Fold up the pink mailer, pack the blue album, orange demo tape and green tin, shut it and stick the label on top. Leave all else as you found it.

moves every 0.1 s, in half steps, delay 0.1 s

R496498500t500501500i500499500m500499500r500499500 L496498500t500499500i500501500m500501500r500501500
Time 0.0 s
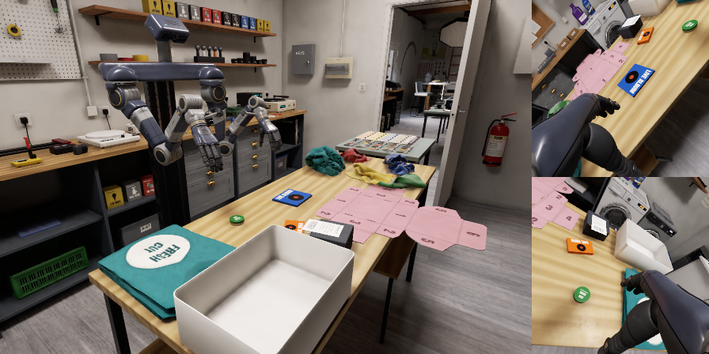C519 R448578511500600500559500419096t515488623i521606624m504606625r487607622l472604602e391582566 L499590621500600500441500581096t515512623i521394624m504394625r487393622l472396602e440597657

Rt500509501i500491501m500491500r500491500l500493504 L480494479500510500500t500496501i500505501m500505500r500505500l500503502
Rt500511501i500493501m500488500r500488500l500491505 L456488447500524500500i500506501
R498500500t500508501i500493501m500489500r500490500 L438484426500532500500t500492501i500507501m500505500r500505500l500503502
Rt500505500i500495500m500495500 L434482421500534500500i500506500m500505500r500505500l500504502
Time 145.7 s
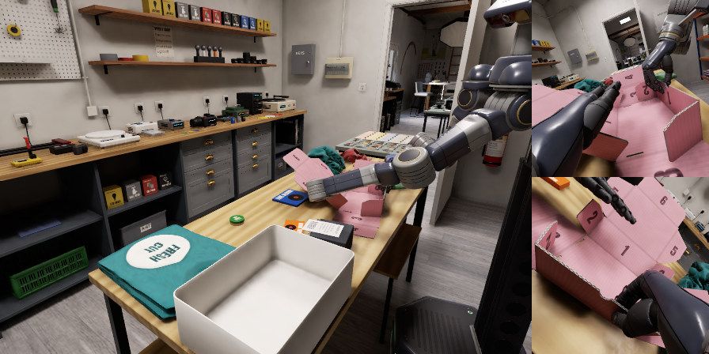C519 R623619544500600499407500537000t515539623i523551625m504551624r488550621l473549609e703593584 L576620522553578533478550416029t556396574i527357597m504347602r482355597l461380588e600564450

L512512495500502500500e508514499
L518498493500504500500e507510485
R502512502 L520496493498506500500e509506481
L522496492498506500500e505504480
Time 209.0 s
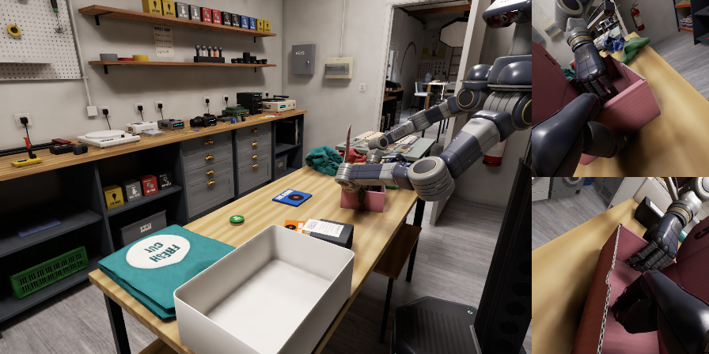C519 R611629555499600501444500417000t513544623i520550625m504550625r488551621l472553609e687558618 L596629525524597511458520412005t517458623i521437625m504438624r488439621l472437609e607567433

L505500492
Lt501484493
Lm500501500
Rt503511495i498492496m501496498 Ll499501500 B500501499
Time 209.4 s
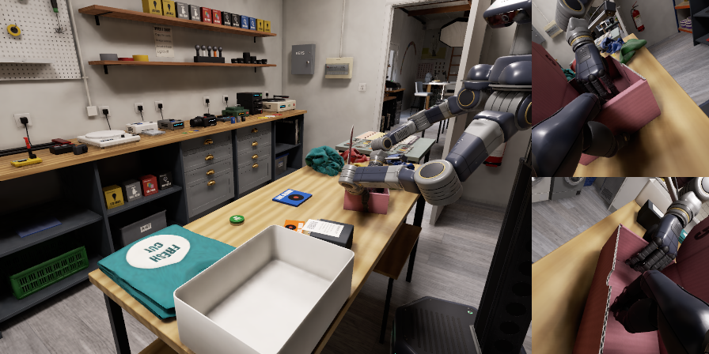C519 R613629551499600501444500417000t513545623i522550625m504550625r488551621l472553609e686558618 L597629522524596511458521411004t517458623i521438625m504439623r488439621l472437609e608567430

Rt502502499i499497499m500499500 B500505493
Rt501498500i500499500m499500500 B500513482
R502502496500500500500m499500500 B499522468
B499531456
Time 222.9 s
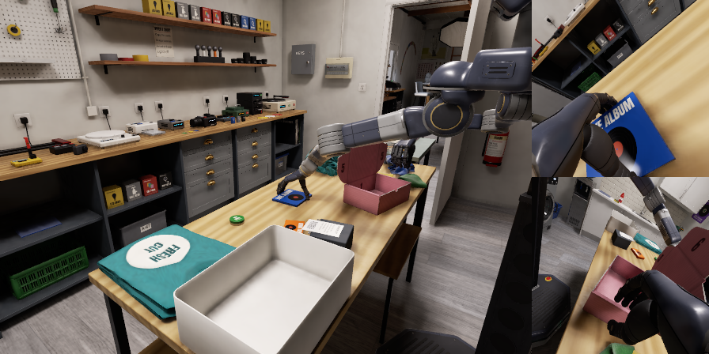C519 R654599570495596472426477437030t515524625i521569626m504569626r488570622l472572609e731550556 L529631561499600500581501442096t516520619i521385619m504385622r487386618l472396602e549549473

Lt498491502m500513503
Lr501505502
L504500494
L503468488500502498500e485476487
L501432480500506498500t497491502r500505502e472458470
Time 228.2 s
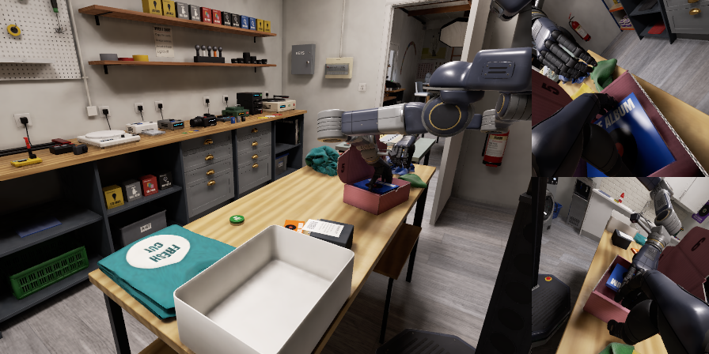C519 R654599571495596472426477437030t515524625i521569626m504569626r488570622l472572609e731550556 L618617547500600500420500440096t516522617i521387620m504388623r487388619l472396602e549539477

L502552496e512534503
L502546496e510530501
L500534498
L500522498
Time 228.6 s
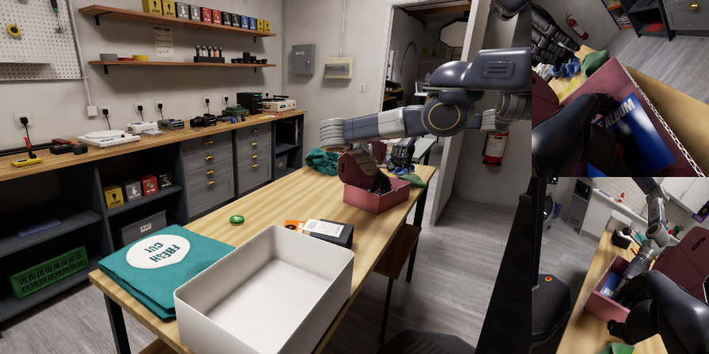C519 R654600571495596472426477437030t515524625i521569626m504569626r488570622l472572609e731550556 L618628547500600500420500440096t516523617i521388620m504388623r487388619l472396602e551546477

L500510498
L498504496t502493503i500507503m500508502r500503501
L498504496t499498501i500502501m500503501r500501500
Lt499501500i500499500m500499500r500499500l500499500
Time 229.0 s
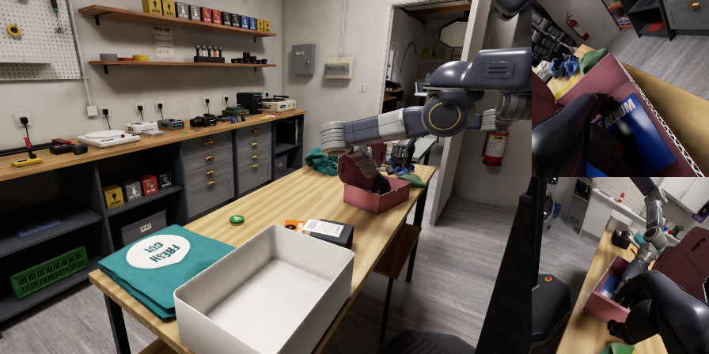C519 R654599571495596472426477437030t515524625i521569626m504569626r488570622l472572609e731550556 L618630547501600501420501440096t518523618i521387620m504388623r488388619l472396602e552549477

Lt501502498i500498498m500498498r500498499l500498499
L500502496t503503498i500497498m500497498r500497498l500496497
Lt499504497i500496497m500496497r500496497l500494496
Lt496507494i500491493m500491492r500491493l499485487
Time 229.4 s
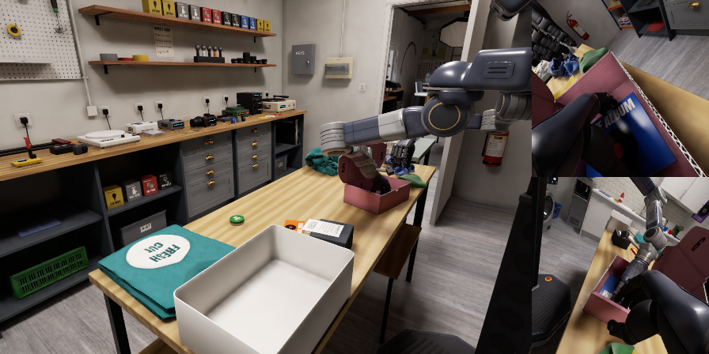C519 R653599571495596472426477437030t515524625i521569626m504569626r488570622l472572609e731550556 L618631547501600500420501440096t519526616i521385618m504385621r487386618l472394601e552549477

Lt496505497i500493495m500488490
Lt499502498m500492494r500492494
Lt500499500m500497498r500496497l499496496
Lm500501501l499497497
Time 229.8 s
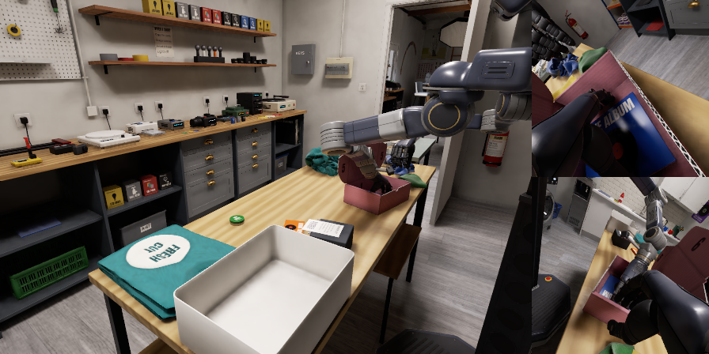C519 R654599571495596472426477437030t515524625i521569626m504569626r488570622l472572609e731550556 L618631547500600500420500440096t515531612i522377613m504374612r487376611l472383592e552549477

Ll499497497
Li500499499
hold
hold
L500454494
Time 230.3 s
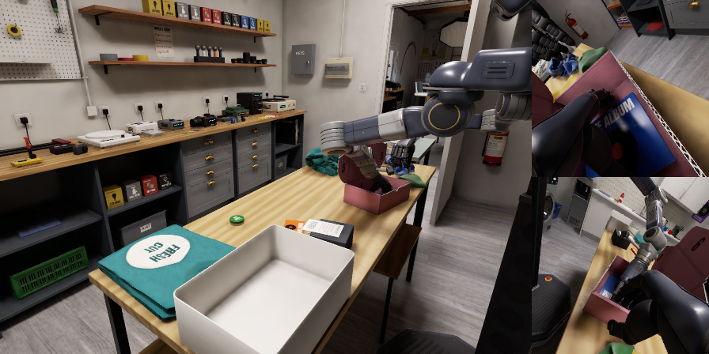C519 R654599571495596472426477437030t515524625i521569626m504569626r488570622l472572609e731550556 L618631547500600500420500440096t515531612i522376612m504376613r487375610l471380590e552549477

L497408490e475440492
L491392483e471430484
L484400473500498500500t500497502i499504503m500504503r500504503l501505504e472438474
L474426468500490500500t500491506i499512509m500512509r500512509l501512510e471448462
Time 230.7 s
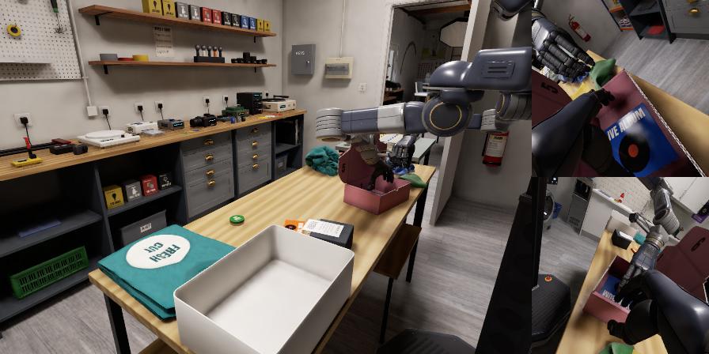C519 R654599571495596472426477437030t515524625i521569626m504569626r488570622l472572609e731550556 L617612544500600500420500440096t515531612i522376612m504376614r487375610l471380590e547538475

L465454466500478500500t500489507m500512508r500512508l501512510e475450460
L461478465498470500500i500513508m500513507r500512508l500511508
L459490465500466500500t500495503i500514506m500513504r500513505l499507504
L459498465500464500500t500497502i500513504m500511503r500512503
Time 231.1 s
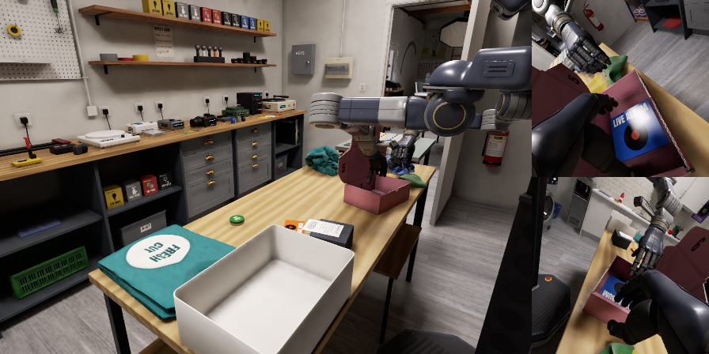C519 R653599571495596472426477437030t515524625i521569626m504569626r488570622l472572609e731549556 L609603537500600500432500427096t515520619i521390622m504390623r487389620l472396602e541527466

L461498463500464500500t500495503i500505502m500508502r500505501l500501501
L461498463500464500500t500493504i500502501r500504500l500498499e487488453
L459498463498464500500t500491503i500502501m500501500l500499500e488502451
L459498463498464500500t500495501i500506501m500502500l500502501e488514445
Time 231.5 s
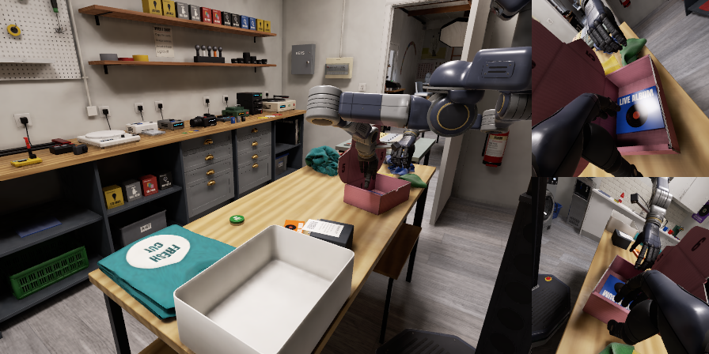C519 R653600571495596472426477437030t515524625i521569626m504569626r488570622l472572609e731549556 L600603530499600500454500411096t515514622i521398625m504400625r487399621l472398603e538522456

L459498465500464500500t500498501i500502500m500501500l500499500e490524441
Re498504500 L459498465500464500500t500496502l500502501e493528438
L459498463500464500500t500489503i500502500m500502500e498528440
L459498463500464500500t500497501i501500500m500501500e500524440
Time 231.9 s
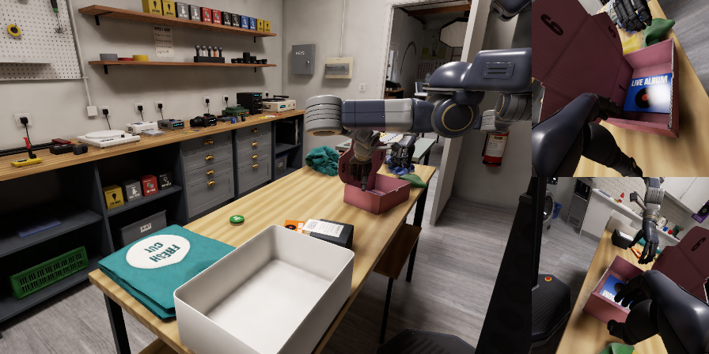C519 R653599571495596472426477437030t515524625i521569626m504569626r488570622l472572609e731550556 L590603523500600500481500402091t515508624i521402626m504401625r487400621l472400605e535527442

L459500465500464500500t500493501i500503501m500502500e504524448
L457498467500464500500t500503499i500497500m500499500e506522449
L457500467500464500500e509520455
L458500471500464500500i500498499m500498500
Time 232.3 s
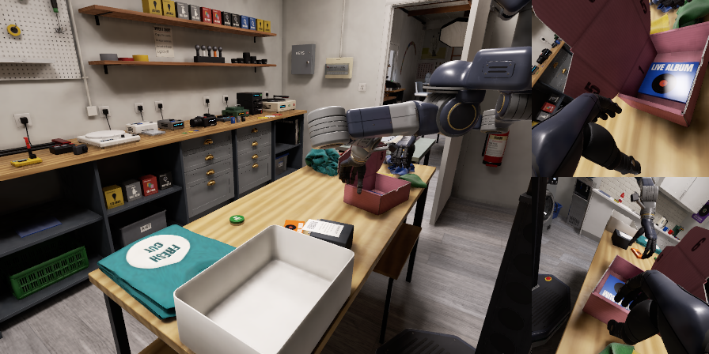C519 R653599571495596472426478437030t515524625i521569626m504569626r488570622l472572609e731550556 L581603515500600500509500400085t515503625i521402626m504402625r487400621l472402606e536532429

L456500473498464502500
L456502473498464500500
L456502475500464500500
L454500475500464502500
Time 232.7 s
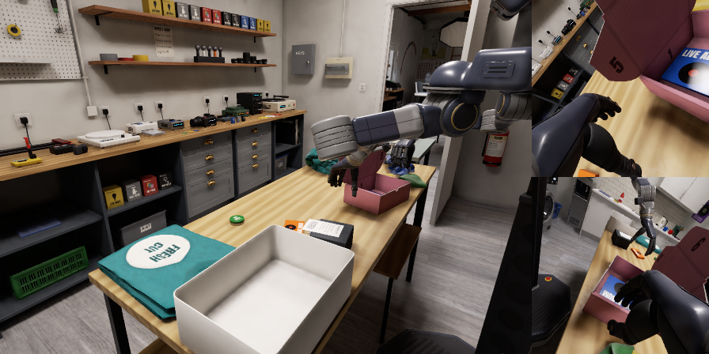C519 R653599571495596472426477437030t515524625i521569626m504569626r488570622l472572609e731550556 L571603510500600500536500407089t515506625i521401625m504401625r487400621l472402606e538536420

L454500475500464502500e509512479
L456502475500466500500e509508483
L456502475500466500500e509510485
L454502475500464500500e509514487
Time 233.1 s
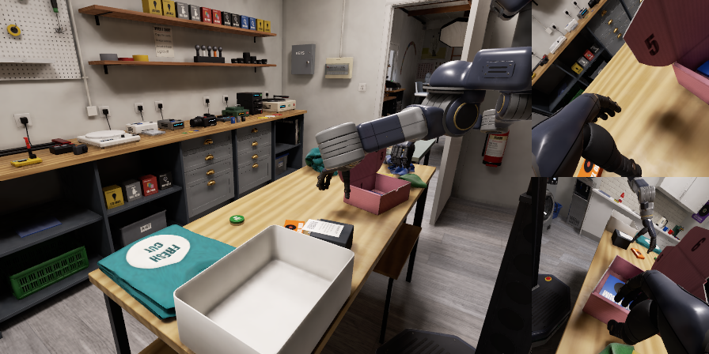C519 R653599571495596472426478437030t515524625i521569626m504569626r488570622l472572609e731550556 L561603505500600500559500420089t515506625i521401625m504401625r487400621l472402606e540540414

L454502475500464500500e507510489
L456500475500464500500
L456500477500464500500
L456502477498464500500
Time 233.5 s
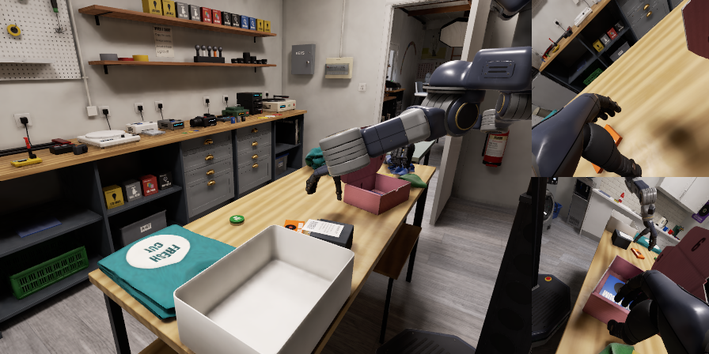C519 R653599571495596472426478437030t515524625i521569626m504569626r488570622l472572609e731550556 L550604500500600500579500439089t515506625i521401625m504401625r487400621l472402606e542542411

L456502475498464502500
L456502475500464502500
L454508477500466500500e502508500
L448522474500472500500e504504494
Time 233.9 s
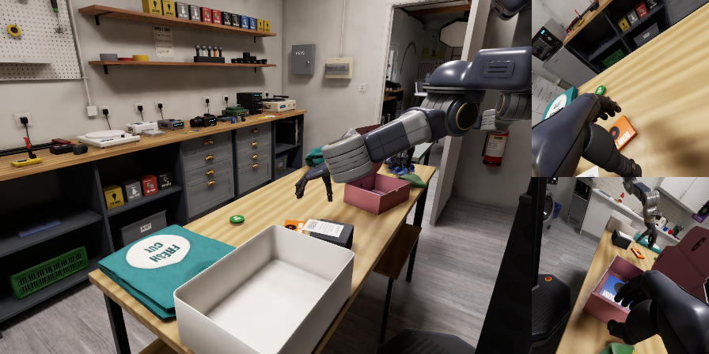C519 R653599571495596472426478437030t515524625i521569626m504569626r488570622l472572609e731550556 L540605495500600500593500463089t515506625i521401625m504401625r487400621l472402606e543545409

L440538470500478500500
L434554469500484500500
L436560469500490502500
L460540479500494502500
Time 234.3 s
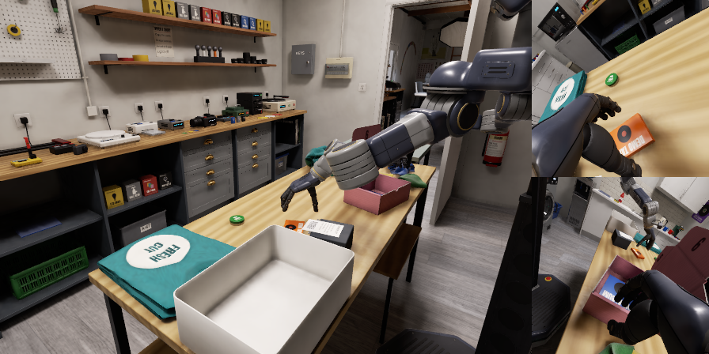C519 R653599571495596472426478437030t515524625i521569626m504569626r488570622l472572609e731550556 L526614489500600500598500478089t515506625i521401625m504401625r487400621l472402606e545548406

L487512493
hold
hold
hold
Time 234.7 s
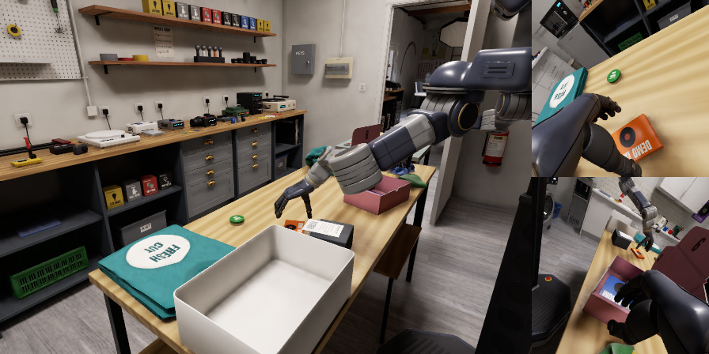C519 R653599571495596472426478437030t515524625i521569626m504569626r488570622l472572609e731550556 L522618488500600500598500480089t515506625i521401625m504401625r487400621l472402606e547550405

hold
hold
L504498500
hold
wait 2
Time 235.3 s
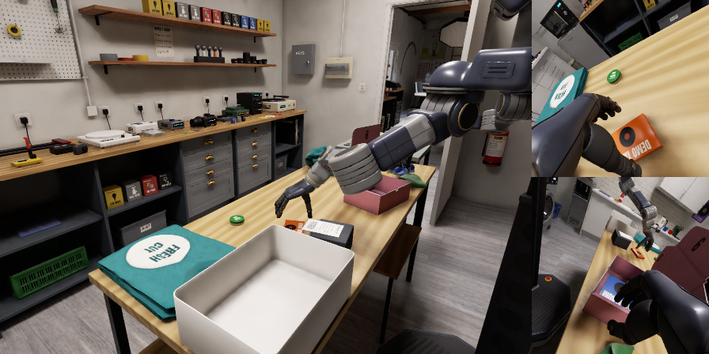C519 R653599571495596472426478437030t515524625i521569626m504569626r488570622l472572609e731550556 L523618488500600500598500480089t515506625i521401625m504401625r487400621l472402606e547550405

L496536494500498500500e502510504
L491568489e507524510
L493560492500498500500
L500536496
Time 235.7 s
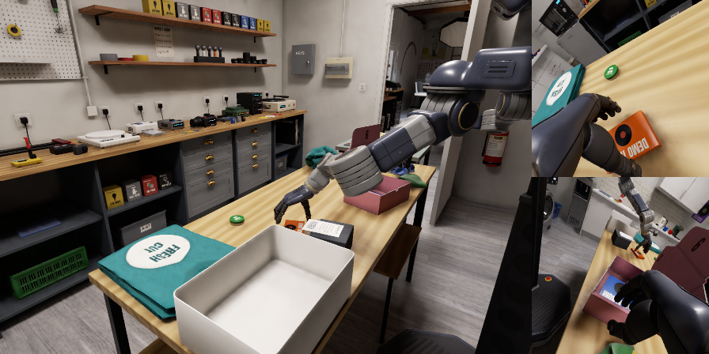C519 R653599571495596472426478437030t515524625i521569626m504569626r488570622l472572609e731550556 L522625487500600499598500481089t515506625i521401625m504401625r487400621l472402606e548552405

L502516498
hold
hold
Lt500497500i500505500m500504500r500505500l500504502
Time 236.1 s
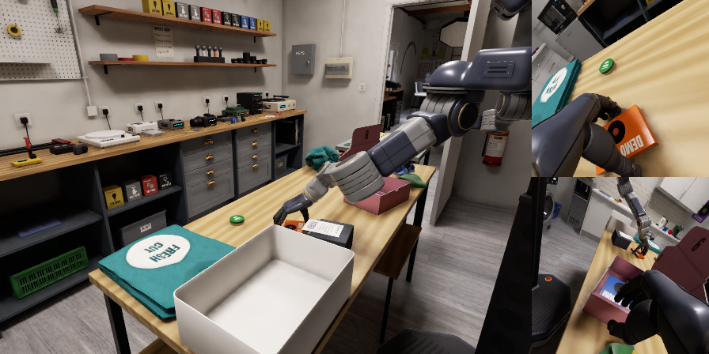C519 R653599571495596472426478437030t515524625i521569626m504569626r488570622l472572609e731550556 L522630487500600500598500481089t515506625i521401625m504401625r487400621l472402606e549555406

Lt500496500i500506500m500505500l500505502
Lt500496500i500506500r500505500l500505502
Lt500497500i500505500m500505500r500505500l500504501
Lt500497500i500506500m500505500r500505500l500507502
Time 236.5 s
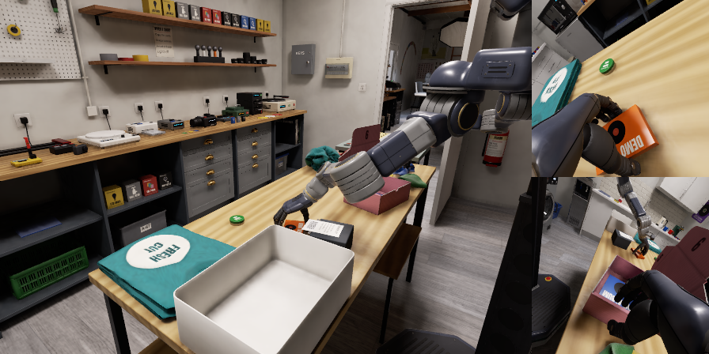C519 R653599571495596472426478437030t515524625i521569626m504569626r488570622l472572609e731550556 L521630487500600500598500481080t515501625i521408625m504405625r488405621l472407608e549555406

Lt500497500i500506500m500505500r500505500l500509501
Lt500497500i500506500m500505500r500505500
Lt500497500i500506500m500505500r500505500l500505500
Lt500497499i500505500m500505500r500505500l500505500
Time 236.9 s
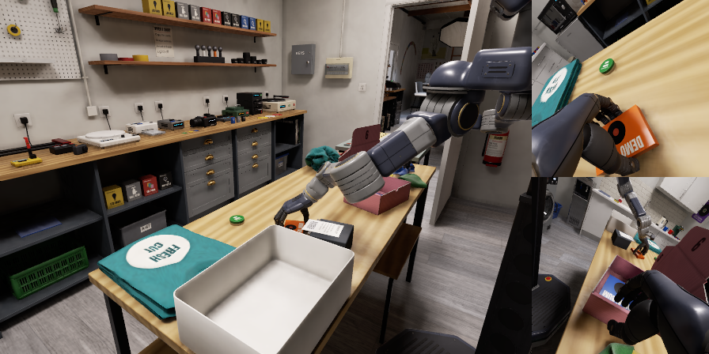C519 R653599571495596472426478437030t515524625i521569626m504569626r488570622l472572609e731550556 L521630487500600500598500481070t515498625i521414625m504411625r488412621l472417609e549555406

Lt500502500i501500500m500505500r500505500l500505500
Li500499500m500505500r500505500l500505500
Lm500505500r500500501l500505500
Lm500505500r500499500l500505500
